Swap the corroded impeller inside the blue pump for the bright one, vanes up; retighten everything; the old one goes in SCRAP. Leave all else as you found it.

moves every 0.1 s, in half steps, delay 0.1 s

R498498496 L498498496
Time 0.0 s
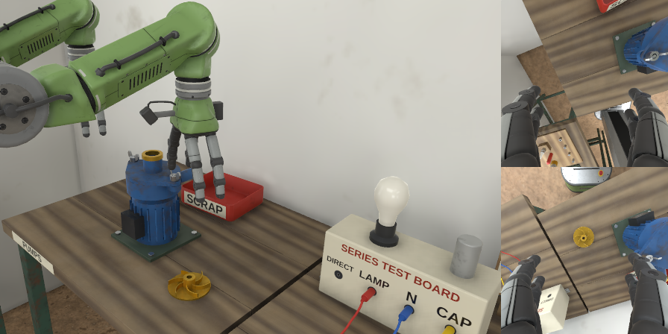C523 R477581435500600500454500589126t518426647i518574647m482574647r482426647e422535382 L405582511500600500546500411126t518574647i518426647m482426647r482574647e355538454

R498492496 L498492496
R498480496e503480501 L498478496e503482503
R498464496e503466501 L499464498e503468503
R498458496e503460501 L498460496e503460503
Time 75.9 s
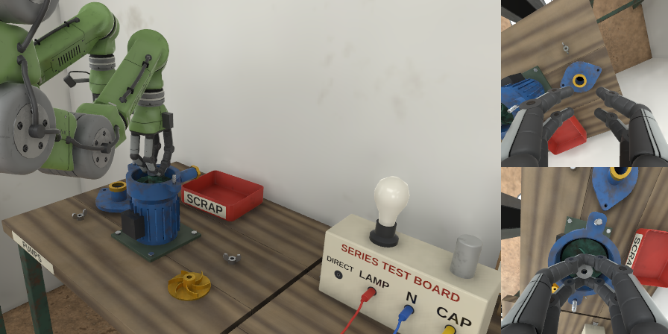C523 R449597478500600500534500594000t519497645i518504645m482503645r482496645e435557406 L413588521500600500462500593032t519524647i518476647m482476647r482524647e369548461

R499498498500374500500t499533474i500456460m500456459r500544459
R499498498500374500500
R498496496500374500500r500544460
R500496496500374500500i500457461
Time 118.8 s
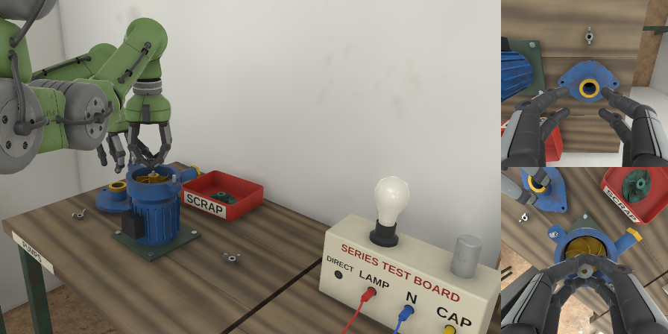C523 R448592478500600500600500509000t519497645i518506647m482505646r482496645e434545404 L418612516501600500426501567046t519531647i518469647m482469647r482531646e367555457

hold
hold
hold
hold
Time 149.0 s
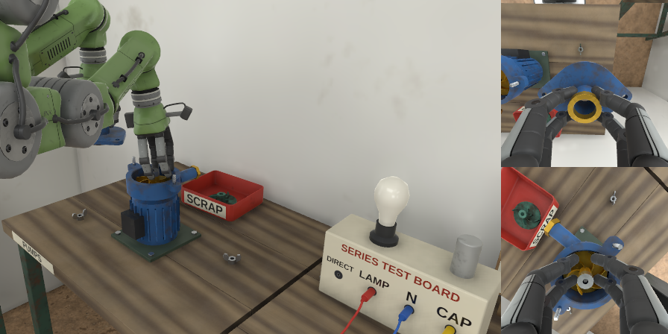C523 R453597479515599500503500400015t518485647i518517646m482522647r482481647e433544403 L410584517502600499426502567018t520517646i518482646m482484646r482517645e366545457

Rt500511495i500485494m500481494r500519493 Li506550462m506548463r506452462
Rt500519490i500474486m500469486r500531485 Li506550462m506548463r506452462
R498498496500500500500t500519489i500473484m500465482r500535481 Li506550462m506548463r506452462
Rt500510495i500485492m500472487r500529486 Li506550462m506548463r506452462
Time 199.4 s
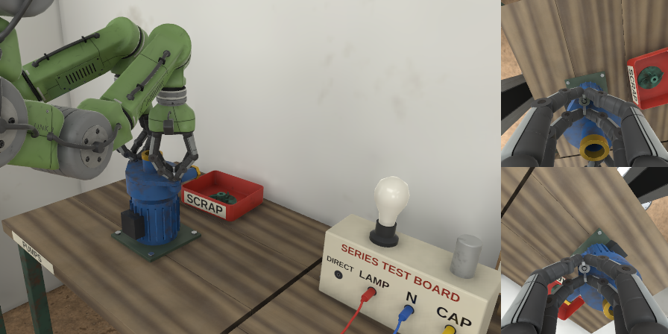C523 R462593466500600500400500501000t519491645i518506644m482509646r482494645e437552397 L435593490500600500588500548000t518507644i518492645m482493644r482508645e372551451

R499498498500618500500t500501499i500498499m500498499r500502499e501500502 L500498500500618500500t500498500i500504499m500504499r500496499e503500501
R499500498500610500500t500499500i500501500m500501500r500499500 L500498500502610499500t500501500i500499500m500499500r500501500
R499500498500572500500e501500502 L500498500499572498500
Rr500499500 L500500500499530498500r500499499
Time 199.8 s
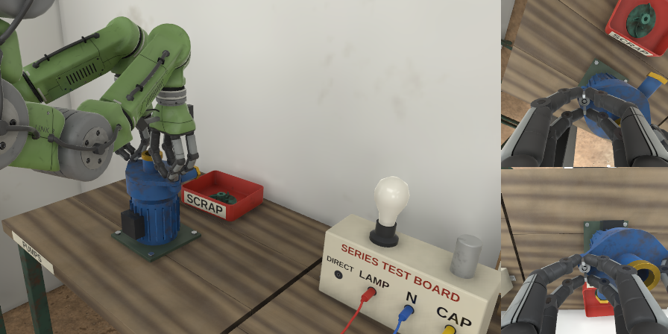C523 R462593466501600500429500571002t519489646i518507644m482511646r482493645e437553397 L435593490500600500596500472002t518508644i518490645m482492645r482510645e373552451

hold
R499500498500500500500 Lt500499500i500503499m500501500
hold
R499496498500498500500m500498499e501498502 L498496496500496500500i500503499e506516504
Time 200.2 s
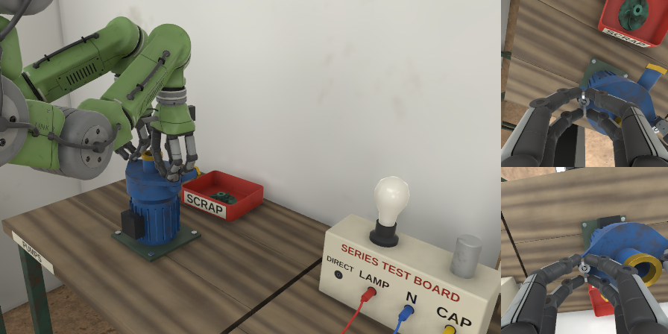C523 R462593466500600500433500575003t519488646i518508644m482512646r482492645e437553397 L436593490501600500594499467003t518507644i518489645m482492645r482510645e373552451

R499482498500482500500 L498482496500480500500i500504499
R499468498500458500500 L499468498501460502500m500502499r500497499
R499470498500424500500m500498499 L499470498500426500500i500504499
R497488495500398500500i500501500m500501500r500498500 L498488496500398500500t500501500i500501500m500500499r500500501
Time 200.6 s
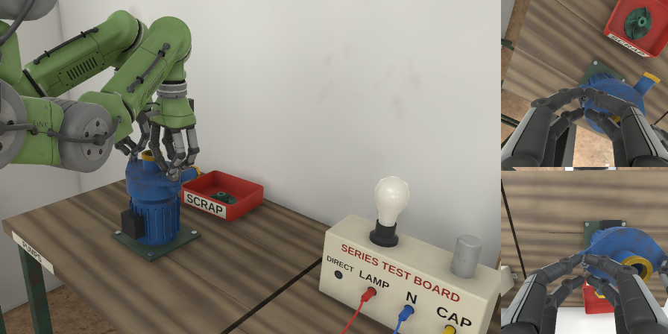C523 R463589467500600500420500560003t519489645i518508644m482510645r482492645e437550397 L436589491500600500599500486000t518507644i518492645m482493645r482509644e373552452

R498498496500384500500t500499501i500503501m500502501r500496501 L498498496500384500500t500503501i500497501m500497501r500503501
R497500499500380500500i500504502e499490498 L499500498500380500500t500504502i500496502m500495502r500504502
R498500501500380500500t500498501m500502501r500497501 L498500501500380500500t500504502i500496502
R500500500500380500500i500502501r500498501e501500502 L498500501500380500500i500497501m500497501e500492500
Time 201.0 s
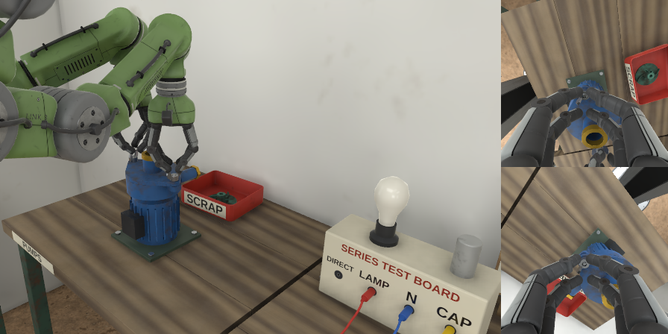C523 R462588466500600500402500483007t519488646i518511646m482511646r482489646e437546396 L436588490500600500578500563005t518511646i518490646m482490645r482511646e372546451

R499500498500380500500i500502501e502504499 L499500498500380500500e500502500
R499498498500380500500e500504500 L499498498500380500500t500501500r500501500e503506501
R499496498502380499500e500498500 L499496498500380500500e501496502
R498500496500380500500e500502500 L497500497500380500500e500500500
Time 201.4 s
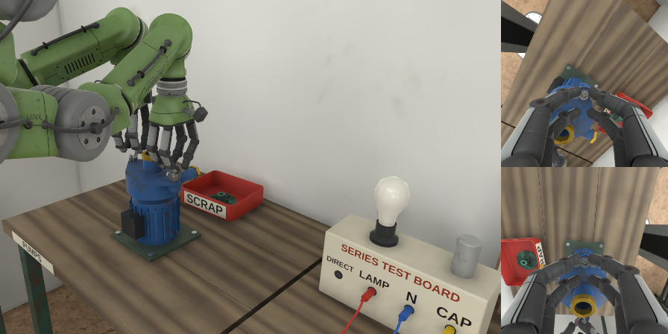C523 R463588466500600500448500415009t519487647i518513647m482512646r482487646e437546396 L436588490500600500505500600009t518513646i518487647m482488646r482512646e372545451

R498498496500380500500e500502500 L498498496500380500500e500502500
R497500499500380500500e500502500 L499500498500380500500e500502500
R499498498502380499500e500500500 L500498500500380500500e503502501
R499502498500384500500e500500500 L499502498500384500500
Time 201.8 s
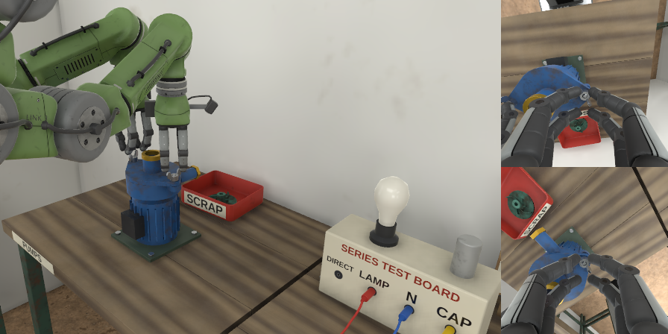C523 R462588466500600500529500404010t519487647i518513647m482512646r482487646e437546396 L436588490500600500428500570009t518513646i518487647m482488646r482513646e372545451

R499516498500408500500 L499516498500408500500
R497528499500442500500t500503500i500497500m500498500r500502500 L499528498500442500500t500498500i500503500m500502500r500498500
R497526499502496499500t500505500i500495500m500496500r500505500 L497526499499494498500t500496500i500505500m500504500r500495500
R499508498502546499500t500505500i500494500m500495500 L497508499499540498500t500496500i500505500
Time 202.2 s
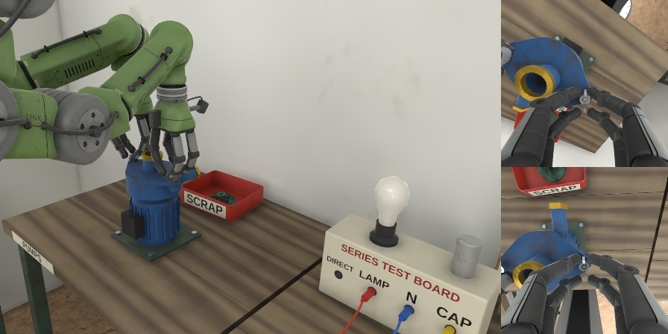C523 R462592466500600500575500434007t519489647i518512647m482512646r482488646e436546396 L436592490499600500402500521007t518512646i518489647m482488646r482512646e372545451

R499498498500572500500i500494500m500495500r500505500 L499498498502564499500t500496500i500505500m500504500r500495500
R499498498500578500500t500500499i500495500m500501500r500505500 L499498498502570499500t500496501i500501500m500504501r500500499
R499500498500578500500t500509496i500489495m500489495r500510495 L499500498500570500500t500496500m500504500
R499500498500572500500t500524486i500470480m500468480r500529481 L499500498500566500500t500494497i500512495m500509496r500488495
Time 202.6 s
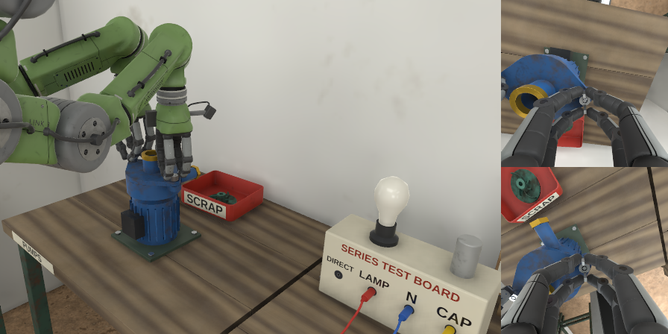C523 R462593466500600500542500409001t519490647i518507648m482510647r482492647e437550396 L436593490500600500417500556001t518508647i518491648m482492647r482510647e371547451

R499500498500546500500t500536476i500458464m500454463r500542465 L499500498500542500500t500481488i500534480m500527482r500466481
R499498498t500537472i500455458m500452458r500544460 Lt500470477i500548461m500541465r500452463
Rt500536473i500455459m500453459r500544461 Lt500466474i500549456m500544460r500451458
Rt500536474m500454460
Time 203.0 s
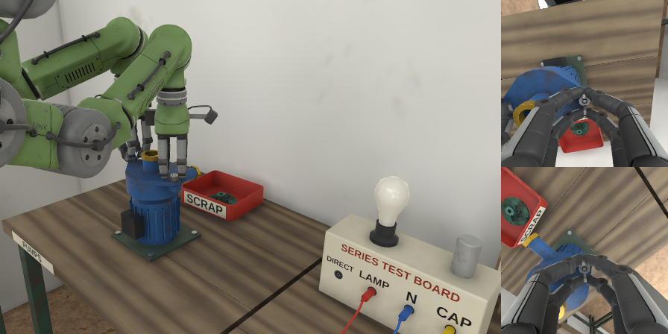C523 R462593466500600500509500400000t519492646i518505646m482507646r482495645e437552396 L436593490500600500438500578000t518505645i518492647m482495645r482508646e372549451

Lr500453459
hold
R499494498
L498494496
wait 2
R499494498500528500500 L498494496500528500500
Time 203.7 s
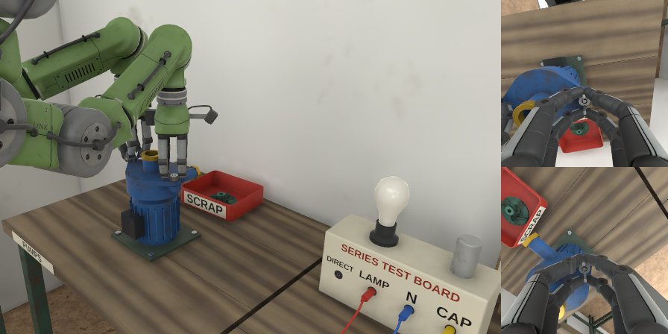C523 R462593466500600500509500400000t518492646i518505646m482508646r482495645e437552396 L435593490500600500438500578000t518505645i518492646m482495645r482508646e371549451

R501494497500556500500 L498494496500556500500
R499494498502570499500e501500502 L498494496500570500500
R499494498502572499500 L498494496502572499500
R501494497500572500500 L498494496503572501500
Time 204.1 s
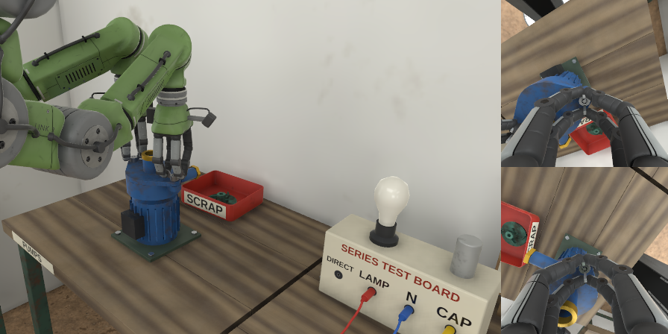C523 R462593466500600500473500404000t518492646i518505646m482508646r482495645e437552397 L436593490500600499470501595000t518505645i518492646m482495645r482508646e372550451

R501494497500572500500e502496504 L498494496501572502500
R499492498500572500500 L499494498500570500500e503496503
R499492498502570499500e500492500 L499494498500568500500
R501492497502562499500e501496502 L498494496502562499500e500496500
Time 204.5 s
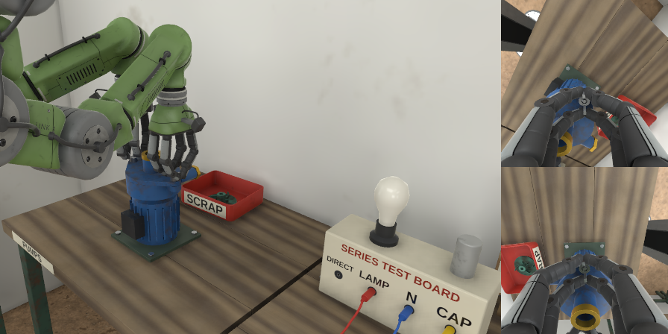C523 R462593466500600500429500429000t518492646i518505646m482508646r482495645e437552397 L436593490500600500519500598000t518505645i518492646m482495645r482508646e372551451

R499492498500554500500e502496504 L499494498502556499500
R499492498500552500500e501496502 L499494498500552500500
R499492498500548500500e501496502 L499494498500548500500e503498501
R499492498500538500500e501496502 L499494498502538499500
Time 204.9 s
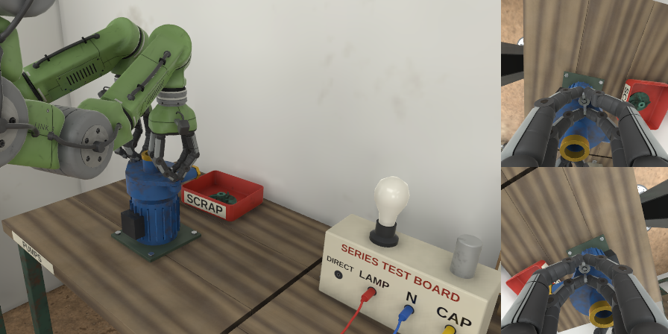C523 R462593466500600500408500461000t518492646i518505646m482508646r482495645e437552397 L436593490500600500555500583000t519505645i518492647m482495645r482508646e372552451

R499492498502526499500 L499494498502526499500e500492500
R498492496502520499500 L499492498500520500500
R499492498500518500500 L499492498500518500500
R499492498500518500500 L499492498502518499500
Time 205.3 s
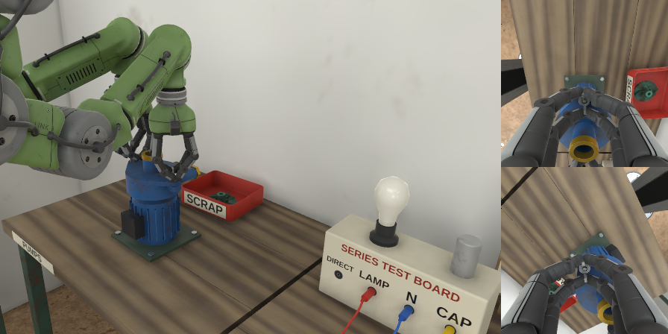C523 R462593466500600500403500477000t518492646i518505646m482508646r482496645e437552396 L436593490500600499569501573000t519504645i518492647m482495645r482508646e372551451

R498492496500518500500t500535474m500453459r500542462 L499492498502518499500
R498492496500518500500e501494502 L499492498502520499500
R499492498500520500500e501492502 L499492498500520500500t500469477i500550456m500543462r500452460
R499492498502520499500e501494502 L499492498500520500500
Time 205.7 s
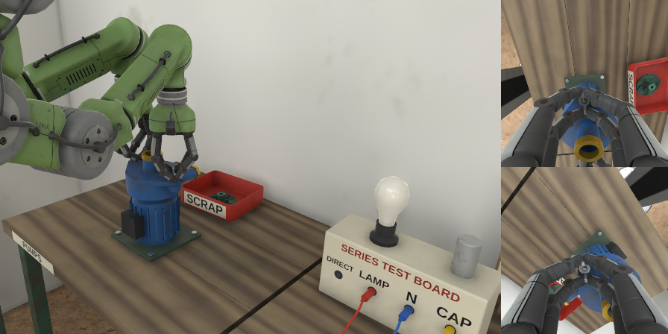C523 R462593466500600500401500486000t518492646i518504646m482509646r482496645e437552397 L436593490500600500575500566000t519504645i518491647m482495645r482508646e372551451

R498498496500494500500e501502502 L498498496500494500500
Rt501536474i500456460r500541464
Lt499469476i500549455r500451458
Rr500543463
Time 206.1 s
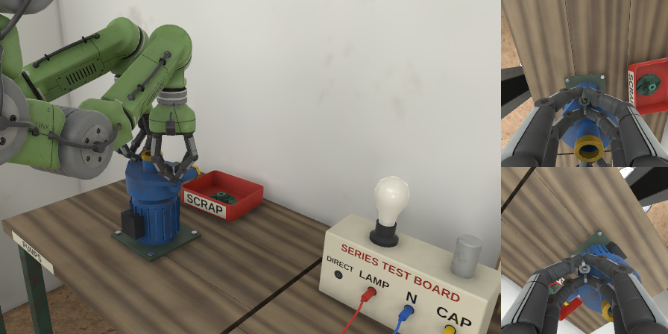C523 R462593466500600500401500487000t518492646i518505646m482508646r482495645e437552397 L436593490500600499575500566000t519505645i518492647m482495645r482508646e372551451

hold
R498496496500510500500
R498494496502528499500
R498494496502532499500e500496500
R498494496500522500500
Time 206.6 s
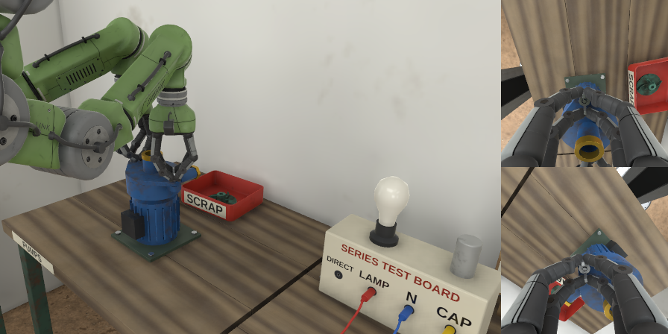C523 R462593466500600500400500494000t518491646i518504646m482509646r482496645e437553397 L436593490500600499576500566000t518505645i518492646m482495645r482508646e372551451

hold
R498498496502496499500r500541464
hold
L498498496500500500500
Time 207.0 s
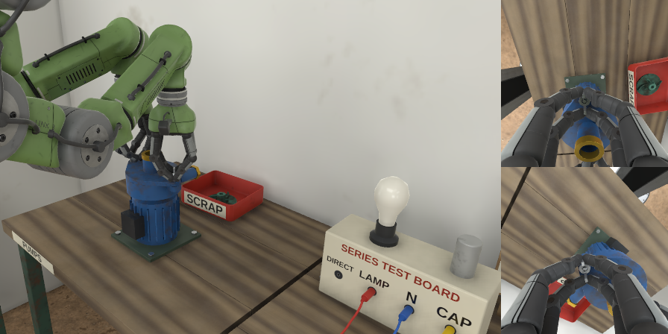C523 R462593466500600500400500501000t518492646i518504646m482509646r482496645e437552396 L436593490500600499575500566000t518505645i518492646m482495645r482508646e372551451

Rm500452458
hold
R498498496500502500500 L498498496500512500500
L498498496500534500500
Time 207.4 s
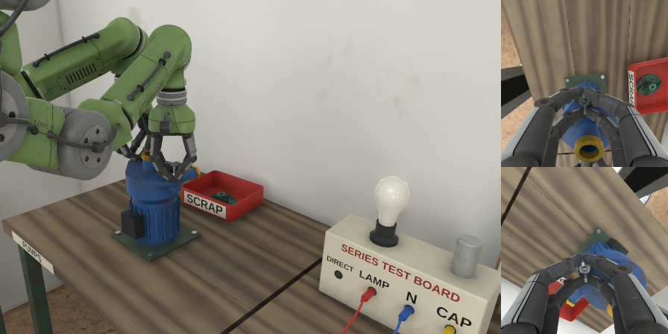C523 R462593466500600501400500499000t518492646i518504646m482509646r482496645e437552396 L435593490500600499576500565000t518505645i518492646m482496645r482508646e372551451

L499498498502552499500i500549455m500542463r500452458e503502501
L499498498502558499500
L499496498502550499500t500470478m500541464
R499498498500500500500 L499498498500490500500
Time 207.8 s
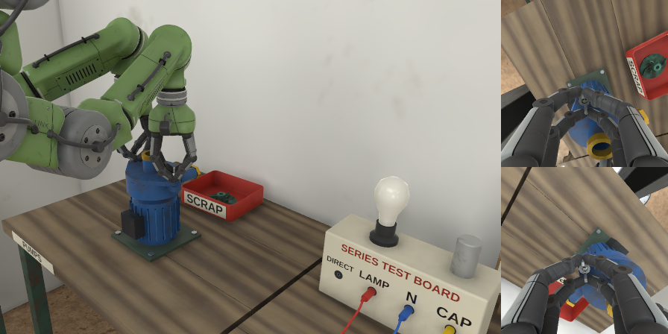C523 R462593466500600501400500499000t518492646i518504646m482509646r482496645e437552396 L436593490500600499592500538000t519503644i518490647m482498644r482510647e372552451

Lt499472479m500539466
Lt499471478r500449455
Li500550454m500541465r500451457
hold
Rt500527484i500466475m500462474r500532478 Lt499477485i500540471m500532477r500461473
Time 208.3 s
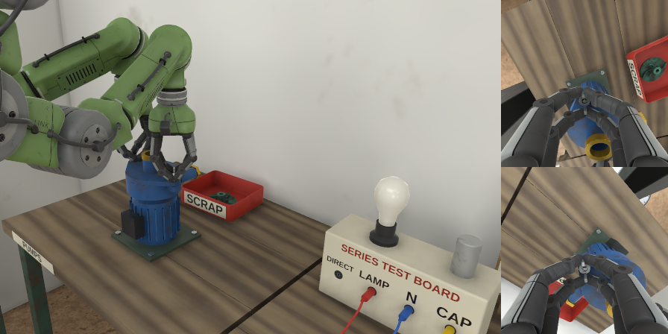C523 R462593466500600500400500499000t518492646i518504646m482509646r482496645e437552397 L436593490500600499589500546000t519504645i518491646m482496645r482509646e372551451

Rt500508496i500488494m500487494r500511495 Lt500493496i500514494m500511495r500487494
Rt500499500i500501500m500500501r500499500 Lt500501500i500500501m500500501r500500501
Rt500499500m500501500 Lt500501500i500499500m500499500r500501500
Rt500499500i500501500m500501500r500499500 Lt500501499i500499499m500499499r500501499
Rt500499499i500501499m500501499r500499499 Lt500501499i500499499m500499499r500501499
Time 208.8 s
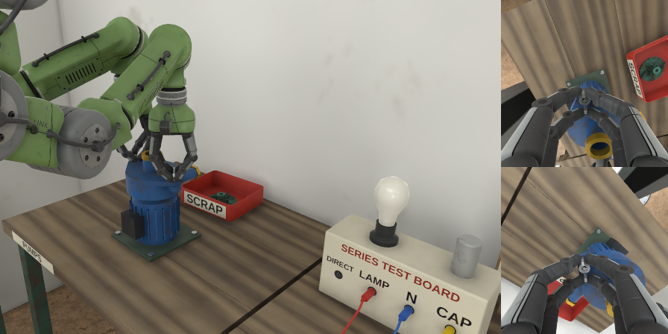C523 R462593466500600501400500499002t518489646i518507646m482511647r482493646e437552397 L436593490500600499589500546002t519507645i518489647m482494646r482512647e372551451

Rt500495500i500507500m500505500r500493500 Lt500506500i500495499m500492500r500505499
Rt500494500i500510500m500505499r500491500 Lt500508502i500494500m500490501r500506500
Rt500496501m500504500r500493501 Lr500503500
Rt500499500i500504500r500496501 Li500499500m500496501
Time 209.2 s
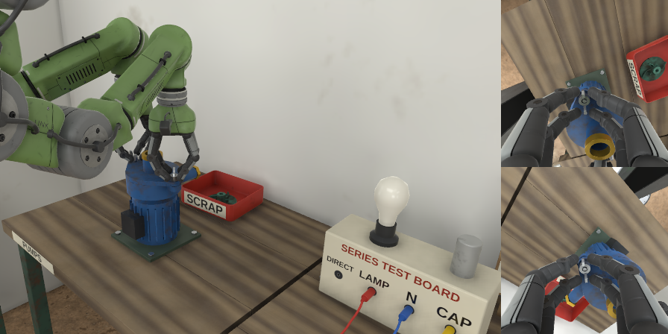C523 R462593466500600500400500499014t518484646i518514646m482515646r482487646e437552397 L436593490500600499589500546013t519513646i518484646m482486646r482516646e372551451

Rt500501500
Li500501500
Lt500501500
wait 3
R499492498t500496500i500504500m500504500r500496500 L497492499t500504500i500496500m500497500r500504500
R501468497t500490500i500509500m500509500r500490500 L496468500t500509500i500491500m500491500r500509500
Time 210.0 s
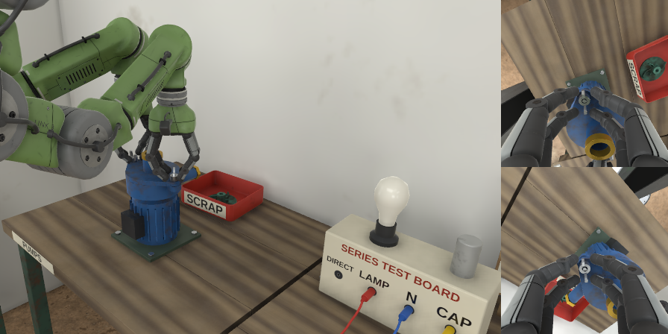C523 R462593466500600500400500499016t518484646i518516646m482516646r482484646e437552397 L436593490500600499589500546016t519516646i518484646m482484647r482516646e372551451

R511450490t500489500i500511500m500511500r500488500e502486504 L490448511t500511500i500489500m500489500r500511500e503462505
R546454472t500492500 L470454545m500491500r500509500
R582472453 L446474578i500495500
R600486445 L436486596
